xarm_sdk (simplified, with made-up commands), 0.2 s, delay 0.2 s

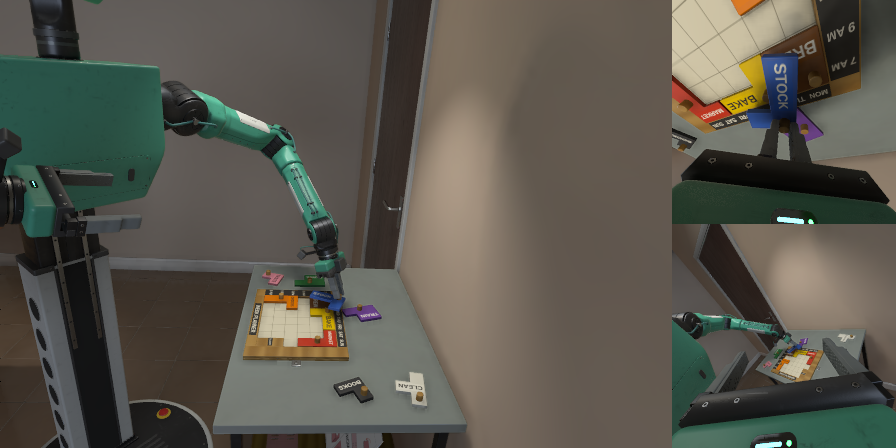R 411 -87 519, 11 98 -18, 94 -16 -30, 110. L 407 552 74, 36 4 -93, -12 99 0, 15. Base. Camera 1020 -366 727, -54 77 -36, 80 60 7
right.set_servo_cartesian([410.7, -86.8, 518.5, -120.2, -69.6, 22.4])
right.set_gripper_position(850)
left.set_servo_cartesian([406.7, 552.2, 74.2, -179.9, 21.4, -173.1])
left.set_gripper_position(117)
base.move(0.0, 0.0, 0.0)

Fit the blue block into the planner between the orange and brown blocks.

right.set_servo_cartesian([410.5, -86.8, 518.6, -120.2, -69.7, 22.3])
left.set_servo_cartesian([389.4, 530.6, 74.1, -179.7, 21.3, -190.9])
left.set_gripper_position(0)
